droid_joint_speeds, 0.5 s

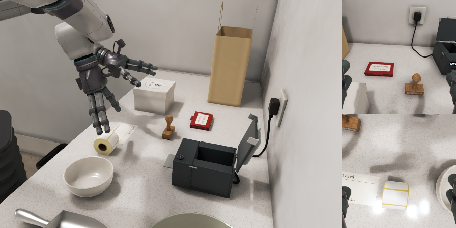R joints -36 136 42 121 -87 72 8, 450 -236 123, 26 -26 -93, -54 -84 8, 126, tips 0 -76 146, 12 74 147, -12 74 147. L joints 110 27 -106 105 -156 30 -6, 616 -109 183, 67 -67 -31, -71 -71 0, 126, tips 0 75 146, 12 -74 147, -12 -74 147. Torso joints 271. Camera 282 -865 474, 45 76 -47, 87 -49 4

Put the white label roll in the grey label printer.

[-0.05, 0.02, 0.04, 0.02, 0.00, 0.01, 0.06, 0.00, 0.000, 0.000, 0.000, 0.000, 0.000, 0.000, 0.000, 0.000, 0.000, 0.00, 0.00, 0.00, 0.00, 0.00, 0.00, 0.00, 0.00, 0.000, 0.000, 0.000, 0.000, 0.000, 0.000, 0.000, 0.000, 0.000, 0.000]
